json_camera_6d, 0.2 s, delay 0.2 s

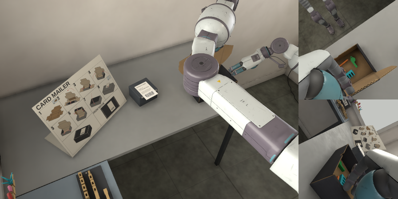R 489 -156 1455, -39 33 86, -84 24 -48, 21, tips 21 38 153, 30 78 155, 6 79 155. L 296 -287 1329, -27 8 96, -32 -95 -2, 2, tips 21 -46 152, 29 -68 154, 5 -70 155. Base. Camera 1081, 0 -66 -75
{"right": {"position": [0.489, -0.156, 1.455], "rotation": [0.366, 0.913, -0.180, -0.845, 0.245, -0.476], "gripper": 0.021, "thumb": [0.021, 0.038, 0.153], "index": [0.030, 0.078, 0.155], "middle": [0.006, 0.079, 0.155]}, "left": {"position": [0.296, -0.287, 1.329], "rotation": [-0.906, 0.315, -0.282, -0.324, -0.946, -0.017], "gripper": 0.002, "thumb": [0.021, -0.046, 0.152], "index": [0.029, -0.068, 0.154], "middle": [0.005, -0.070, 0.155]}, "base": [0.000, 0.000, 0.000]}

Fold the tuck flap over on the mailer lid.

{"right": {"position": [0.489, -0.149, 1.462], "rotation": [0.377, 0.908, -0.182, -0.847, 0.259, -0.465], "gripper": 0.020, "thumb": [0.022, 0.037, 0.153], "index": [0.031, 0.077, 0.155], "middle": [0.006, 0.078, 0.155]}, "left": {"position": [0.312, -0.246, 1.321], "rotation": [-0.906, 0.319, -0.278, -0.199, -0.901, -0.386], "gripper": 0.000, "thumb": [0.023, -0.060, 0.148], "index": [0.029, -0.059, 0.150], "middle": [0.007, -0.062, 0.151]}, "base": [0.000, 0.000, 0.000]}
